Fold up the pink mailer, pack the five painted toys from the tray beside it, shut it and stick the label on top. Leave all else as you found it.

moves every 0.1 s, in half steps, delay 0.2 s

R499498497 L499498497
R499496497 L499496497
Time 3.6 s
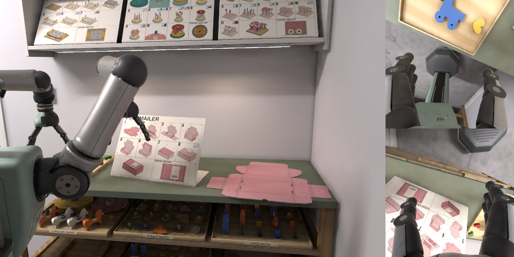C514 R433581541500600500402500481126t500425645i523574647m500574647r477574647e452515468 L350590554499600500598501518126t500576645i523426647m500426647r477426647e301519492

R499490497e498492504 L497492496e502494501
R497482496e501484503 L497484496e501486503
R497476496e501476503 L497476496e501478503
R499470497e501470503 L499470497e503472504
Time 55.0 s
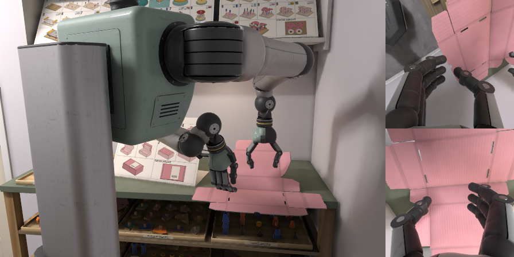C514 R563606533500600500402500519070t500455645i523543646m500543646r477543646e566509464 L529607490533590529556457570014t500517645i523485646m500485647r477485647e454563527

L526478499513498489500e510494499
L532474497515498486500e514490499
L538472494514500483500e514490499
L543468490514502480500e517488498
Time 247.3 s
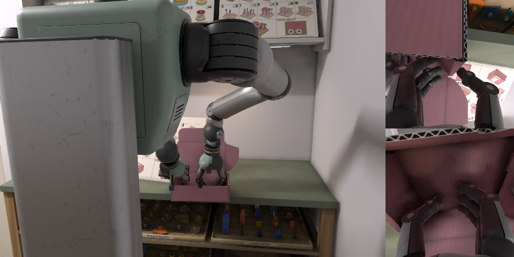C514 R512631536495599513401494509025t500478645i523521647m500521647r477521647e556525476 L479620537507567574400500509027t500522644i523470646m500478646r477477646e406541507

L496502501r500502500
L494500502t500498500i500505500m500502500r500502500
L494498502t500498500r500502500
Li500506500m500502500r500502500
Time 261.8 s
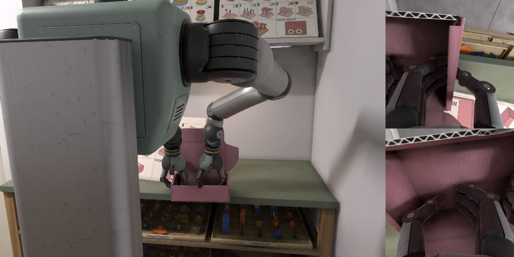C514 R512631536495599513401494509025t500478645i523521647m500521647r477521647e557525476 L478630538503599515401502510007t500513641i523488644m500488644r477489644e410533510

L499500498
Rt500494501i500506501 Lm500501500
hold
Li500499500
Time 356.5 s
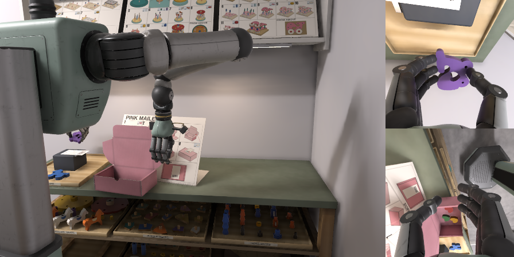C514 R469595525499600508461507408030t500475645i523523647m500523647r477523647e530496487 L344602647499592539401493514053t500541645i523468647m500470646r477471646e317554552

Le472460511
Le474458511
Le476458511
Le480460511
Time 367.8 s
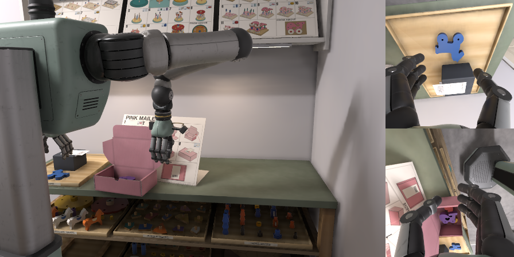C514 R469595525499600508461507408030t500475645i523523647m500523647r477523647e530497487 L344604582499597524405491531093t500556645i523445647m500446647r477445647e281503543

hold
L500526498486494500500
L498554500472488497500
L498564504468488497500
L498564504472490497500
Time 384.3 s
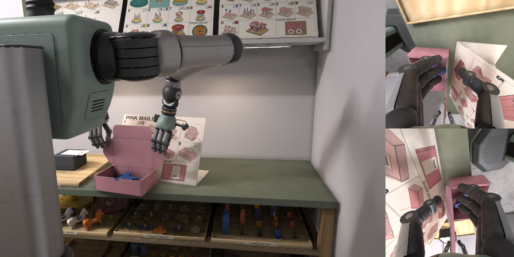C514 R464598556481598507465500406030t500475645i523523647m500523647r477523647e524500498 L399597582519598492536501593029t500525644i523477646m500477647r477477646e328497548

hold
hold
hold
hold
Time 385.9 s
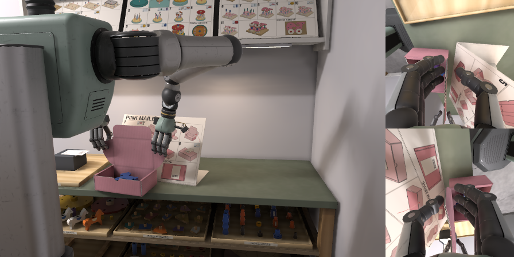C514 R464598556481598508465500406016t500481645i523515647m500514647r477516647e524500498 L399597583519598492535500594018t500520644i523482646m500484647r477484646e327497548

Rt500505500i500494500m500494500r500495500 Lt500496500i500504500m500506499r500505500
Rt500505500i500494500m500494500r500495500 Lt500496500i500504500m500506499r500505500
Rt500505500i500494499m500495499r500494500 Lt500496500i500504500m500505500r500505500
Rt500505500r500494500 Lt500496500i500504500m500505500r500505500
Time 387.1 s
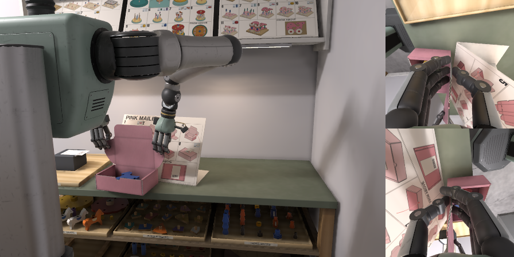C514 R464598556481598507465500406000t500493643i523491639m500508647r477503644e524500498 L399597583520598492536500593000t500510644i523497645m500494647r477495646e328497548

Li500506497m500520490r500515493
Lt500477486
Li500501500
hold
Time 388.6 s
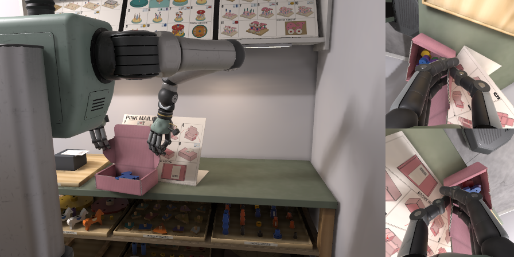C514 R460598552480597511425492434000t500493643i523491640m500507647r477504645e526505496 L399597577523597495487508599000t500507643i523507640m500493647r477496646e321502546

R484498487494550509500 L506498481491448496500e483512495
R482498489496552509500e502512498 L506498479491448496500e487510496
R481498491496550509500 L508498479491450496500
R481498494498550510500 L511498482491448494500
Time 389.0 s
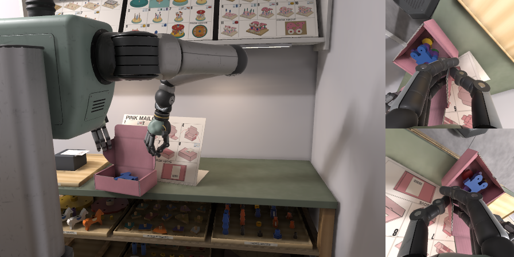C514 R456598550478596515407484468000t500493643i523491640m500507647r477506646e528508494 L400597572526596497452515586000t500507643i523507640m500493647r477495647e317504545

R481500494500552510500r500488494 L513500482493446493500
R480498498500552510500 L513500484494448491500t500478487r500516491
R478500500500550510500 L515498486494450491500
R478498500502550509500 L517498487493448493500
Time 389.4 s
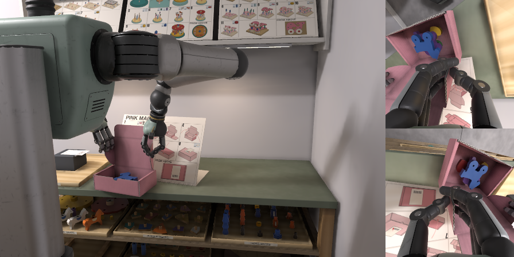C514 R452598549478595523403476505000t500493643i523491640m500507647r477506646e528511494 L403597569532595503424523561000t500507643i523507640m500493647r477495647e313509543

R479498502504552509500e488510512 L519498487496448491500e498512498
R481500505504552509500e485510516 L518498489498450489500t500479488m500523488r500516492e500512498
R482498507504550509500t500520489m500475487r500487494e480510519 L518498491498450489500e504516499
R482498507506552509500e476512522 L519498495498448489500e510514502
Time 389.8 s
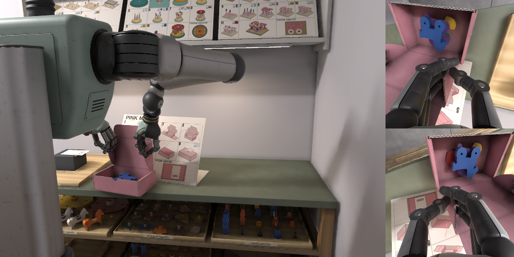C514 R447598551482593533413470540000t500494642i523491640m500507647r477506646e525514496 L407597567535593513409530528000t500507643i523507640m500493647r477496646e312511542

R484498509507552507500 L521500496500448490500
R486500512507550507500 L521500498502450490500
R488498510507540505500 L517498497501462494500m500524486
Rt500519489m500474485 L509498498501480496500
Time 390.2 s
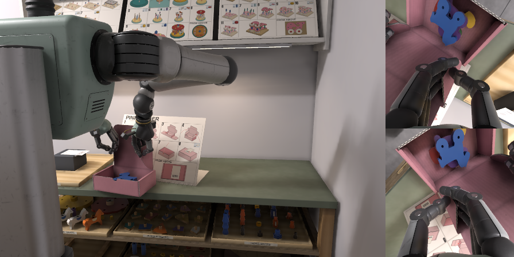C514 R444598553491590542436463567000t500494643i523491640m500508648r477507646e519516502 L412597567535590526408538492000t500506643i523507640m500492648r477496646e314515543

hold
hold
hold
hold
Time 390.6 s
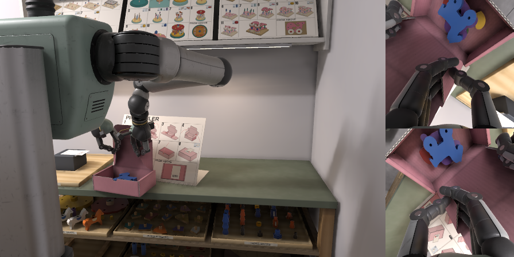C514 R443598554494590544442461572000t500494642i523491640m500508648r477506646e517517504 L413597567534590529409539485000t500506643i523507640m500492647r477496646e316515544

R505498493496482497500t500510495m500486493r500493497 L492498499499518504500t500490495m500513494r500508496
R513498486495462495500t500501500m500499500r500499500 L482498499499538508500t500501500m500501500r500501500
R517498485495454495500t500499500i500501500m500501500r500501500 L480498500499546508500i500499500m500499500r500499500
R517498485493454495500e529488475 L480498500501546508500t500501500
R516498489493454493500t500499499i500502500m500500499r500500499e522486482 L482498501501546508500i500498500m500500499r500500499
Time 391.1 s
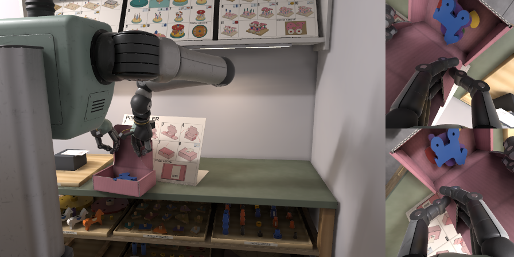C514 R445598552489591540429465560000t500493643i523491640m500509648r477508647e522516499 L410597567535591522406535502000t500508643i523507640m500491648r477494647e313514543

R516500491495454493500i500502500m500500499r500500499e519488483 L481498505501546508500t500501499i500498500m500499499r500500499
R518500491495454493500t500495500i500506501m500505499r500504499 L483498505502546509500t500505500i500494501m500495499r500495499
R520498491498454491500t500488502i500518505m500510499r500510500 L483498505504546509500t500512501i500484504m500490499r500488499
R518496493498454489500t500481502i500520505m500512499r500513500 L482498507504546509500t500518502i500479506m500489500r500485500e511482506
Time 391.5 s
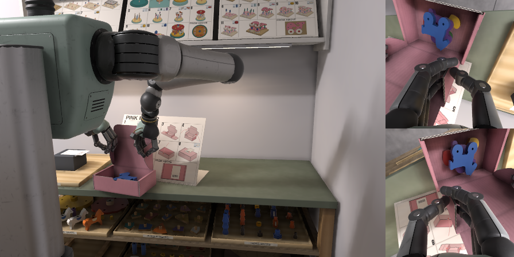C514 R449598550481593530410471533001t500492642i523493640m500510648r477509646e527513495 L406597568534593510411529535001t500509643i523505640m500490647r477493647e312511542

R518498493498454489500t500483502i500521505m500511500r500512501 L482498507504546509500t500518502i500478505m500489500r500486501e517480509
R519498495498454489500t500490501i500517503 L484498509506546509500t500510501i500484503m500493500r500492501e521478510
R519498497498458487500t500497500m500503500 L486498510508544510500t500503500e522484512
R511500498499474492500 L493498505507526507500t500499500i500495501m500499500
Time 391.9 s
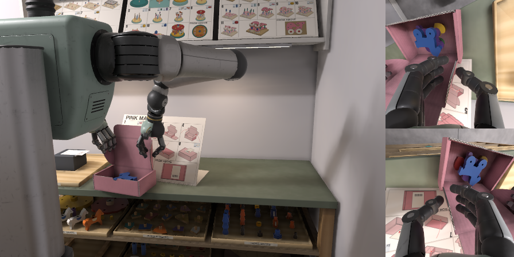C514 R453598549479596521402480495032t500474645i523517646m500523647r477523647e528510494 L402597570529596501430521568032t500527645i523481646m500477647r477477647e314507544

R505494497t500501500 L496494499
R506468491500498498500i500502500 L491468496502502500500
R511438486501496496500 L484440497504504501500
R517432485505492497500 L479432502506508501500
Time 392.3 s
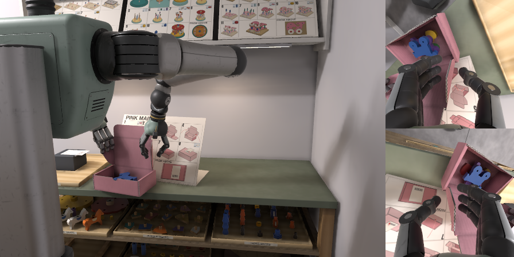C514 R455597549481596518403483484033t500474645i523523646m500524647r477524647e528507495 L401596571526596501438516577033t500526645i523477647m500476647r477476647e314504544

R521446487509484498500 L477444504507516497500
R523464494516472503500 L480464509508528487500
R521484498521460506500 L486484512512540480500
R520494500523454508500e541508440 L488492512514546478500
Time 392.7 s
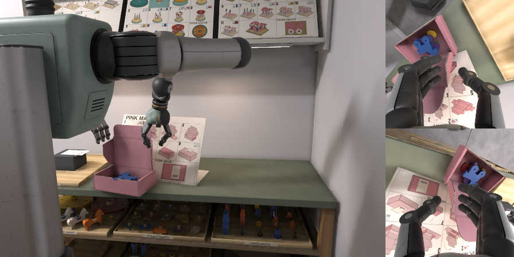C514 R459584546480596521405486473032t500474645i523524646m500524647r477524647e534502488 L396583572529596503446514583032t500526645i523476647m500476647r477476647e307499540

R520494502525454509500 L485494514515546476500
R522494502527454509500 L485496516515546476500
R522496500527452509500 L483496515515548476500e481506484
R522498500527452509500 L485498516515548476500e487504492
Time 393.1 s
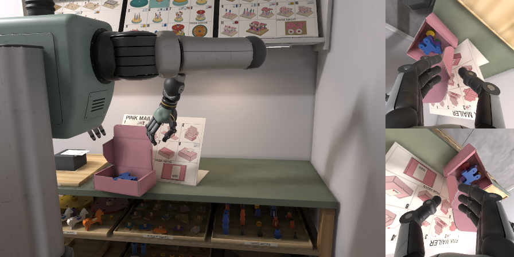C514 R463583547466590529420489441032t500474645i523524646m500524647r477524647e542504474 L393582575545590499479511597032t500526645i523476647m500476647r477476647e298502535

R520500502527454509500 L487500516513546476500e496508499
R518504503526454511500 L490504512513544476500e504512503
R516510503526458515500 L490508512511542472500e509512506
R513524504521472528500 L494524511499528463500
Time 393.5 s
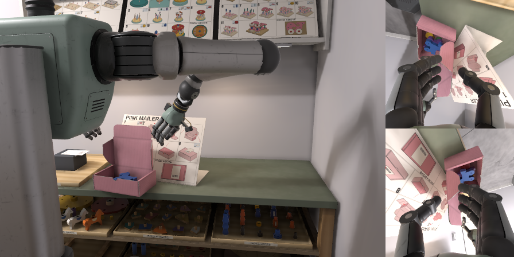C514 R467582548450581531447499415032t500474645i523524646m500524647r477524647e546508464 L391582579558581489516502599032t500526645i523476647m500476647r477476647e297503533

R511540506516486544500 L496540511484514456500
R507552507515492552500 L499552508478508453500
R498556510515494552500 L507556505478506453500
R485556514513496541500 L518556499483502460500
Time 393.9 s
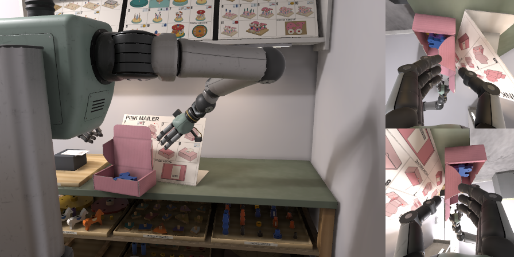C514 R470589549426560531463501407032t500474645i523524646m500524647r477524647e547517459 L390588581576560474534499594032t500526645i523476647m500476647r477476647e300514536

R479554514511500528500 L527554495489500470500
R482530509507502516500 L519530495495498485500
hold
hold
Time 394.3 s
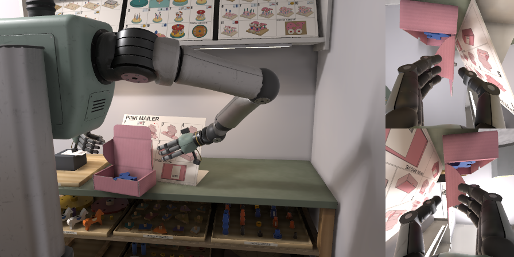C514 R466600553412536533465500406032t500474645i523524646m500524647r477524647e543529463 L395600581587535466536500593032t500526645i523476647m500476647r477476647e308528537

R499498496 L499498496500500500500
hold
hold
hold
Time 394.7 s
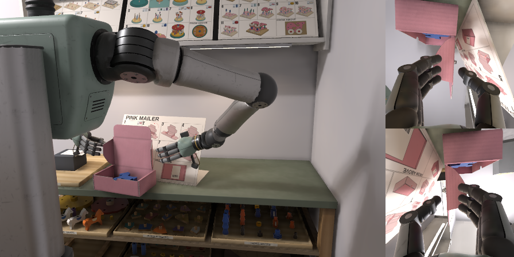C514 R466600553412534534464500407032t500474645i523524646m500524647r477524647e543529463 L395599581588534467535500593032t500526645i523476647m500476647r477476647e308528537

hold
R479498504 L524498490
R461498513 L548498482500502500500
R454498516500502500500e487508528 L557498478
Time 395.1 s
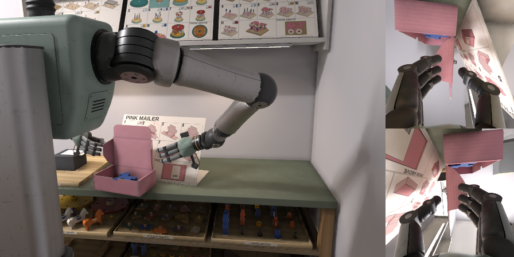C514 R466600553412535534464500407032t500474645i523524646m500524647r477524647e543530463 L396600581588534467535500594032t500526645i523476647m500476647r477476647e308529537

R454498516 L559498478500502500500
R453498514500502500500 L559498478500502500500
R453498514500502500500 L552498481502502500500
R453498514 L533498486502502500500
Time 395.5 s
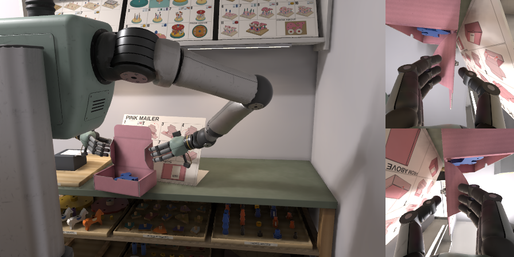C514 R456600557412534534464500407032t500474645i523524646m500524647r477524647e540531469 L408600577587534465537501593032t500526645i523476647m500476647r477476647e312531538

R457498512500502500500 L511498494
R472498507
R487498502
hold
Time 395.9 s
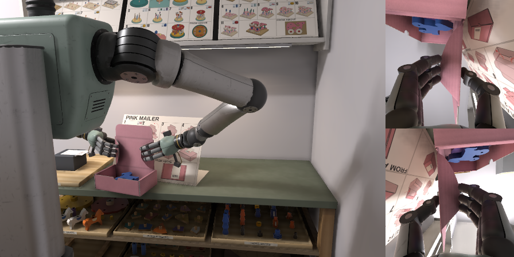C514 R447600560413534535463500407033t500474645i523524646m500524647r477525647e537534472 L414600575587534464538500592032t500526645i523476647m500476647r477476647e314531539

hold
R500498498i500499500r500497500 L500498498t500499500i500502500m500502500
R502498500i500495500r500494500 L500498500t500500501i500505500m500506500
R502500502r500499500 L502498500
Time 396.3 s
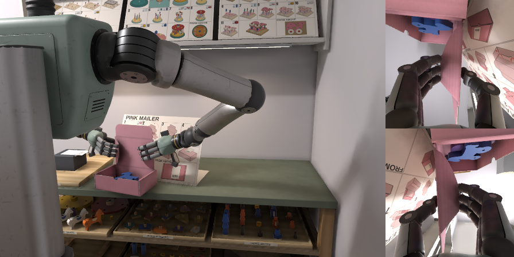C514 R446600560413534535462500407033t500474645i523524646m500524647r477525647e537534473 L414600575587534464538500592032t500526645i523477647m500476647r477476647e314531539

Ri500495500 L502498500i500505500m500506500
R500498500i500495500 L502498500i500505500m500506500
R502498502i500495500 L502498502t500499499i500505500m500501500
Rt500505499i500498500m500497500r500495499 Lt500499499i500505500
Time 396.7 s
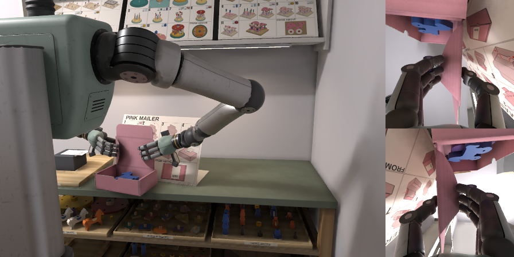C514 R446600561413534535462500407033t500473645i523519647m500524647r477524647e537534473 L414600576587534464538500592027t500527646i523482647m500482647r477476647e315531539

R500498502t500517494i500493497m500491498r500489497 L500498500i500505500
R500498500t500528489i500487495m500486496r500484495 Li500505500m500500499
Rt500528487i500486494m500486495r500483494 Li500505500
Rt500521490i500485494m500488496r500485495 Li500505500
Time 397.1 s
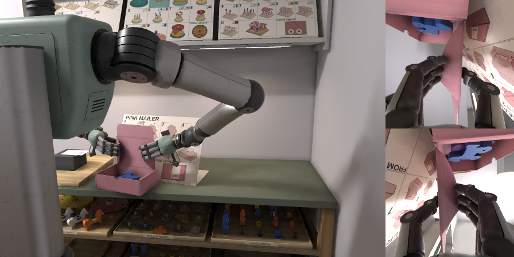C514 R447600562413534535462500407016t500484642i523514645m500517645r477518646e537534473 L415600576587534464538500592028t500527645i523488647m500481647r477475647e315531540

Rt500514494i500483494m500490497r500488496 Li500505500
Rt500513495 Li500501499
Rt500514494m500491497r500488496 L500500498t500487496i500505497m500506498r500507498
Rt500516493m500491497 Lt500491498i500504498m500504499r500505499
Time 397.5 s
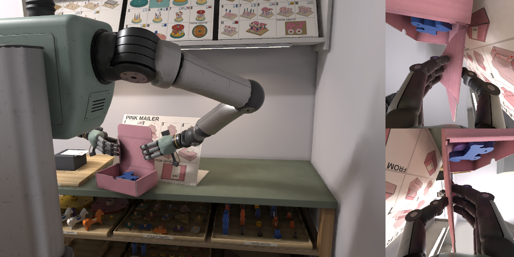C514 R447600562413534535462499407003t500490640i523510645m500511644r477511644e537534473 L415599576587535464538500592027t500527645i523492647m500482646r477475647e315531540

Rt500517492m500490496r500487495 Lt500491497m500504499r500505498
Lt500494498i500506498m500503500r500504499
Lt500493498i500507497r500504499
Ri500485494m500489496r500485494 Lt500493498i500508497m500503499
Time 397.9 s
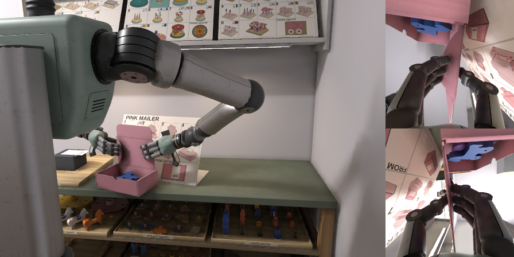C514 R447600562413534535462500407003t500490641i523509645m500511644r477511645e537534473 L415600577587535464538500592017t500521643i523493646m500486645r477480646e315531540

Lt500492498m500503499r500504499
Lt500492498m500503499r500504499
Lt500491497i500507497m500503499r500504499
Lt500491497i500508497m500503499
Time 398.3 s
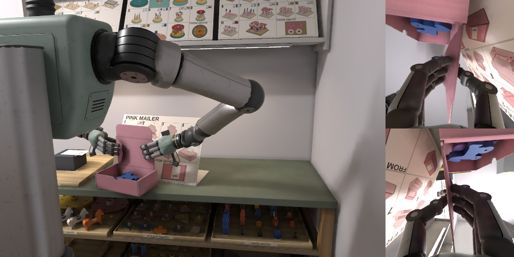C514 R447600562413534535463500407003t500489641i523508646m500510645r477511645e537534473 L415600577587534464538500592011t500518643i523495646m500489645r477484645e315531540

Lt500490497i500510497m500504499r500504500
Lt500490497m500504499
Rt500518492m500489494r500484492 Lt500490497i500511496m500505499r500504500
Lt500489496i500512495m500504499r500504499
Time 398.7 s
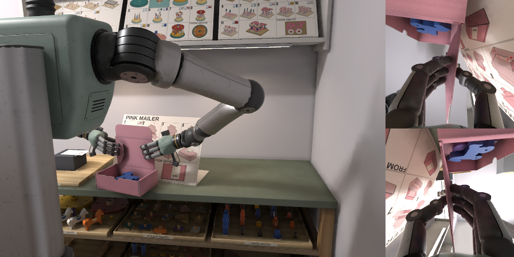C514 R447600562413534535463500407003t500489642i523508645m500510645r477511645e537534473 L415600576587534464538500592005t500515643i523496646m500492644r477487645e315531540

Lt500489496i500513494m500505499r500504499
Lt500488496i500514494m500505499r500504499
L504498499t500487495i500515493m500506498
L513498498500502498500t500485494i500516493m500507498r500504499
L517496497500504498500t500484493i500517492m500508497r500504498
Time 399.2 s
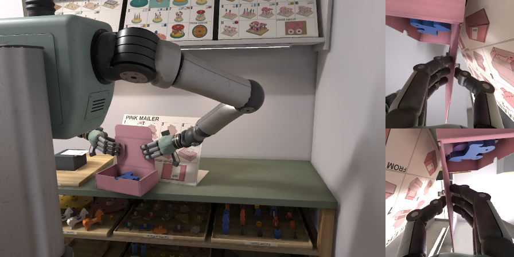C514 R447600562413534535463500407003t500489642i523508646m500510644r477511645e537534473 L415600577587534464538501592002t500514643i523497647m500494644r477491644e316531540

L519496497502506500500r500505498
L521496496t500482492i500517491m500508496r500505498
Rt500517493r500484492 L523496494500504498500
L520496491
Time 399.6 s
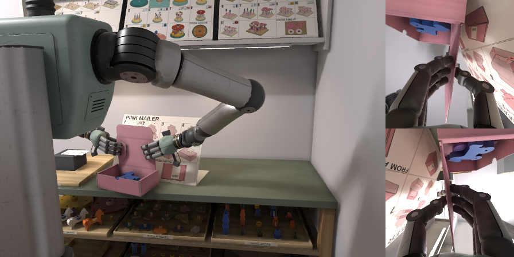C514 R448601562413535536462500407003t500489642i523508645m500510644r477511645e537534473 L417600577586535462540501592001t500514643i523498647m500495644r477492644e319531541

Lt500480491i500518491m500509496r500506498
hold
Lt500479490i500518490m500510495r500507497
hold
Lt500478489i500519490m500511495r500508497
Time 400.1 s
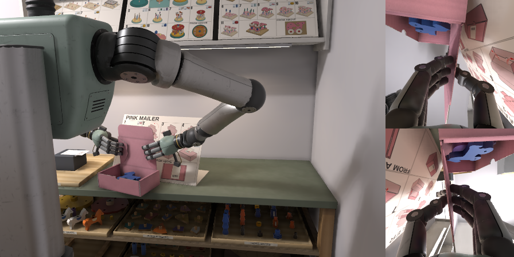C514 R448601561413535536462500408003t500489642i523508645m500509644r477511645e537534472 L418600578586535462541501591000t500514643i523499647m500496644r477492644e320531542

Rt500516493i500487494m500489495r500483492
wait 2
R488496500 L503498492
R487498502502496500500 L491498496502500498500
R483498503502494500500 L482498497502496498500
R477498504500492502500m500488494r500483491 L477498494500494498500t500477489i500520489m500512494r500508496
R471498505500492502500 L472498495500492498500
R470498507500492500500 L472498495502492498500
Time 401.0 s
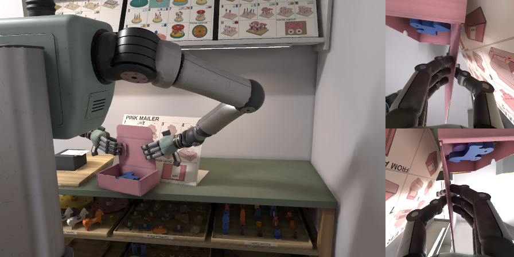C514 R447601562412534534464501407003t500489643i523508645m500509644r477510645e536534475 L415600578586534463539501592000t500514643i523498647m500496644r477492644e316531540

R473498505500492500500 L473498493502492500500
R477496504500492500500 L479498494500494500500
R484498501 L489498496500496498500
R492498501t500516493i500488494r500482490
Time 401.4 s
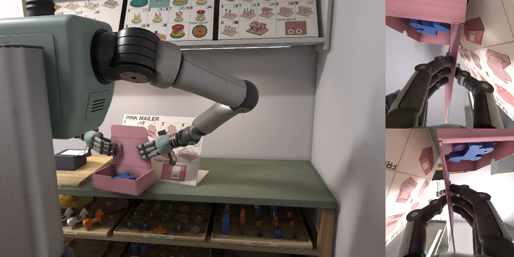C514 R441601564410534528471501404003t500489643i523507645m500509644r477510645e533535480 L408600577589535469533501594000t500513643i523498647m500496644r477492644e309531537

hold
L503498496
Rt500512496i500491496m500491496r500486493 Lt500483492i500515492m500510495r500507497
Rt500504499i500497499m500497499r500495498 Lt500494498i500505498m500503499r500502499
Rt500499500i500501500m500501500r500501500 Lt500501500i500499500m500499500r500499500
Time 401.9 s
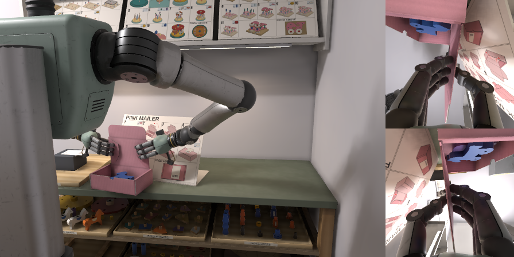C514 R440601564410535527471501404005t500488643i523509646m500510644r477511645e532535481 L407600577589534470532500595002t500515644i523497647m500495644r477492644e308532536

hold
Ri500501500m500501500r500501500 Li500499500m500499500r500499500
Rt500499500m500501500 Lt500501500m500499500r500499500
Rt500497500i500503500m500503500r500503500 Lt500502500i500497500m500497500r500497500
Rt500492500i500510500m500509501r500508500 Lt500507500i500491499m500489501r500491501
Rt500485501i500517500m500513502r500514501 Lt500513500i500483499m500482501r500484501
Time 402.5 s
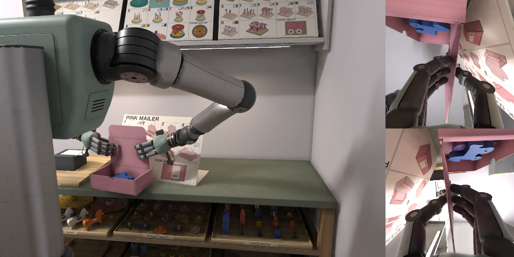C514 R440600564410534527471500404009t500485643i523510646m500512644r477513645e532535481 L408600577589534470532500595007t500517644i523495647m500493645r477490644e308532536

Rt500480501i500518500m500515502r500519501 Lt500518500i500479499m500482501r500480501
Rt500483501i500515500m500515501r500518500 Lt500520500i500480500m500485501r500478501
Rt500487500i500512500m500516500r500512500 Lt500513500i500484500m500488501r500478500
Rt500489501i500511501m500518500r500509501 Lt500510501i500487501m500489501r500479499
